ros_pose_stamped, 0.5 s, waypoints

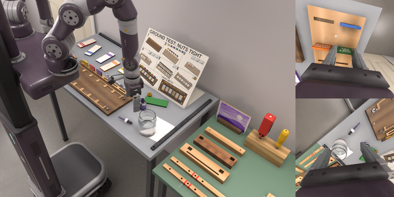R 239 -408 1004, 0 0 -100, 42 91 0, 94. L 297 396 860, -1 0 -100, 0 100 0, 47. Base. Camera -353 -1056 1828, 54 50 -68, 70 -72 2
right_pose: {position: {x: 0.2392, y: -0.4076, z: 1.0042}, orientation: {x: 0.217, y: 0.976, z: 0.001, w: 0.001}}
right_gripper: {position: 0.0940}
left_pose: {position: {x: 0.2965, y: 0.3961, z: 0.8601}, orientation: {x: -0.001, y: -1.000, z: 0.001, w: 0.004}}
left_gripper: {position: 0.0468}
base: {forward: 0.0000, left: 0.0000, turn_left: 0.000}

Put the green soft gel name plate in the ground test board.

right_pose: {position: {x: 0.2390, y: -0.4072, z: 1.0045}, orientation: {x: 0.216, y: 0.976, z: 0.001, w: 0.001}}
left_pose: {position: {x: 0.3022, y: 0.3431, z: 0.9149}, orientation: {x: 0.003, y: -1.000, z: -0.001, w: 0.000}}
left_gripper: {position: 0.0371}
